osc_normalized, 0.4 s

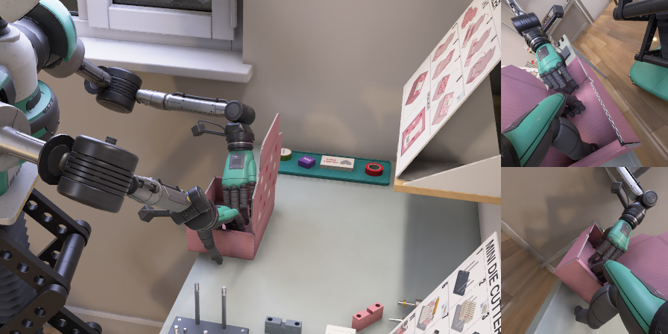R 446 -8 816, 25 6 -97, 20 97 11, 48, tips 11 17 123, 21 81 126, 3 79 126, -13 77 122, -28 74 109. L 479 146 819, 17 -1 -99, 17 99 2, 69, tips 14 -8 125, 20 -93 125, 4 -92 125, -12 -92 122, -28 -94 108. Base. Camera 505 -1255 1704, 0 88 -48, 100 1 2

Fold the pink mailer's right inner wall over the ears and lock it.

[0.002, 0.002, 0.002, 0.000, 0.000, 0.000, -0.36, 0.025, -0.050, 0.008, 0.000, 0.013, 0.000, 0.005, 0.017, -0.003, 0.000, 0.027, -0.002, 0.000, 0.045, 0.000, 0.000, 0.000, 0.000, 0.000, 0.000, 0.000, -0.77, 0.005, 0.035, -0.007, 0.007, -0.002, -0.003, 0.000, 0.000, 0.000, 0.000, 0.000, 0.000, 0.000, 0.000, 0.000, 0.000, 0.000, 0.000]
